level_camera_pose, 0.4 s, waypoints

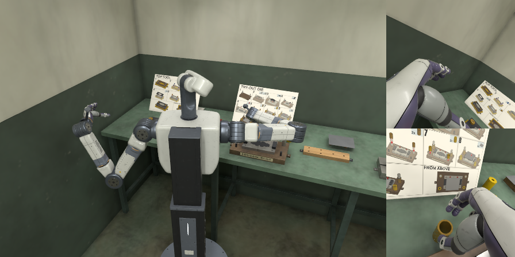R 410 994 1709, -8 95 30, 89 -7 46, 46, tips 15 17 124, 24 78 125, 6 78 125, -10 40 66, -21 39 59. L -534 721 1491, 56 23 79, 74 28 -61, 96, tips 15 12 123, 21 -106 124, 4 -106 125, -13 -107 122, -28 -104 102. Base. Camera 1075, -1 50 87, 100 3 0
R603749677492595530589493546046t500500500i500500500m500500500r500500500l500500500 L366680623556523579574528439096t500500500i500500500m500500500r500500500l500500500 B500500500

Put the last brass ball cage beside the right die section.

R603755677492595530589493546045t500499500i500499500m500499500l500500501
